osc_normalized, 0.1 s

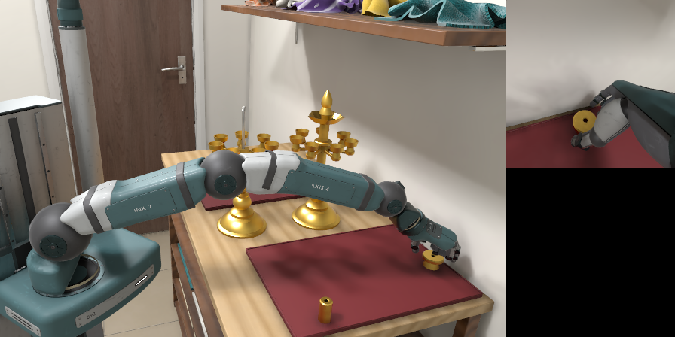R 688 547 52, -4 50 -87, 100 10 1, 45, tips 15 6 125, 15 89 126, 7 44 74. Base. Camera 747 -414 619, -47 79 -39, 85 52 3

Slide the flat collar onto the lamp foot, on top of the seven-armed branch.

[0.001, 0.001, -0.004, 0.002, -0.007, 0.000, 0.16, 0.000, 0.006, 0.000, 0.000, 0.000, 0.000, 0.000, 0.000, 0.000, 0.000, 0.000, 0.000]
